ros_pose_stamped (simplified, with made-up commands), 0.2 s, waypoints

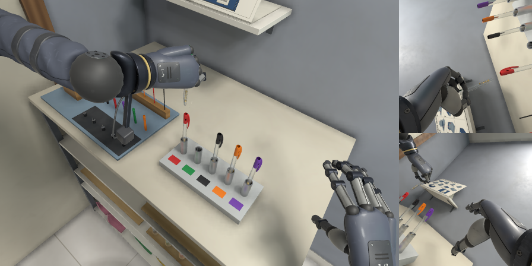R 542 -253 179, 68 60 -42, 31 28 91, 96, tips 15 -12 123, 21 106 124, 4 106 125, -13 107 122, -28 104 102. L 574 105 260, 78 46 -42, -55 83 -13, 0, tips 17 -39 107, 20 -51 107, 6 -45 64, -11 -42 57, -22 -42 52. Base. Camera 214 -182 553, 58 38 -72, 61 -79 8
right_pose: {position: {x: 0.5419, y: -0.2532, z: 0.1794}, orientation: {x: 0.343, y: 0.770, z: 0.490, w: 0.220}}
right_gripper: {position: 0.0960}
right_thumb: {thumb_x: 0.0150, thumb_y: -0.0121, thumb_z: 0.1231}
right_index: {index_x: 0.0211, index_y: 0.1057, index_z: 0.1242}
right_middle: {middle_x: 0.0040, middle_y: 0.1064, middle_z: 0.1253}
right_ring: {ring_x: -0.0125, ring_y: 0.1067, ring_z: 0.1216}
right_little: {little_x: -0.0282, little_y: 0.1044, little_z: 0.1022}
left_pose: {position: {x: 0.5742, y: 0.1046, z: 0.2598}, orientation: {x: -0.276, y: 0.796, z: 0.103, w: 0.528}}
left_gripper: {position: 0.0000}
left_thumb: {thumb_x: 0.0174, thumb_y: -0.0387, thumb_z: 0.1067}
left_index: {index_x: 0.0200, index_y: -0.0509, index_z: 0.1069}
left_middle: {middle_x: 0.0065, middle_y: -0.0447, middle_z: 0.0644}
left_ring: {ring_x: -0.0105, ring_y: -0.0424, ring_z: 0.0572}
left_little: {little_x: -0.0218, little_y: -0.0415, little_z: 0.0521}
base: {forward: 0.0000, left: 0.0000, turn_left: 0.000}

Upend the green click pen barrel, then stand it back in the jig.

right_pose: {position: {x: 0.5420, y: -0.2532, z: 0.1791}, orientation: {x: 0.343, y: 0.770, z: 0.491, w: 0.220}}
right_thumb: {thumb_x: 0.0149, thumb_y: -0.0120, thumb_z: 0.1231}
right_index: {index_x: 0.0211, index_y: 0.1056, index_z: 0.1243}
right_ring: {ring_x: -0.0126, ring_y: 0.1067, ring_z: 0.1216}
right_little: {little_x: -0.0282, little_y: 0.1043, little_z: 0.1022}
left_pose: {position: {x: 0.5706, y: 0.0895, z: 0.2595}, orientation: {x: -0.226, y: 0.792, z: 0.084, w: 0.561}}
left_gripper: {position: 0.0006}
left_thumb: {thumb_x: 0.0177, thumb_y: -0.0426, thumb_z: 0.1047}
left_index: {index_x: 0.0199, index_y: -0.0487, index_z: 0.1056}
left_middle: {middle_x: 0.0065, middle_y: -0.0443, middle_z: 0.0649}
left_ring: {ring_x: -0.0107, ring_y: -0.0426, ring_z: 0.0569}
left_little: {little_x: -0.0213, little_y: -0.0410, little_z: 0.0524}
base: {forward: -0.0002, left: 0.0000, turn_left: 0.000}
